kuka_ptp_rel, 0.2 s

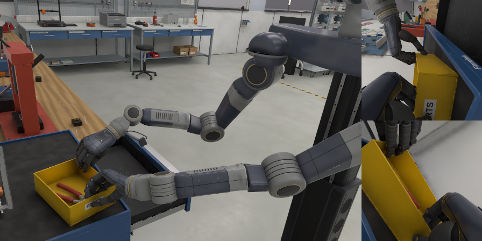R joints 71 35 -48 72 65 -48 -70, 577 -463 153, 45 -18 -88, 84 43 34, 0, tips 15 39 124, 21 52 125, 4 52 124, -12 50 122, -28 49 109. L joints -46 54 31 28 42 -29 -126, 609 -289 159, 70 -30 -65, 17 95 -26, 3, tips 15 -36 125, 21 -56 126, 4 -52 126, -12 -52 122, -28 -53 109. Torso joints 738. Camera 837 382 729, -55 -73 -41, -82 57 8

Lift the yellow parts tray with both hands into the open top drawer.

R: PTP_REL {A1 0.16, A2 -0.05, A3 0.00, A4 0.25, A5 -0.09, A6 -0.18, A7 0.10}
L: PTP_REL {A1 -0.26, A2 -0.33, A3 -0.12, A4 0.85, A5 -0.49, A6 -0.25, A7 0.83}
L: GRIP(0.1)
L: SET_thumb({thumb_x 3.1, thumb_y -26.0, thumb_z -13.6})
L: SET_index({index_x -0.9, index_y 14.5, index_z -6.6})
L: SET_middle({middle_x 0.0, middle_y 6.7, middle_z -3.8})
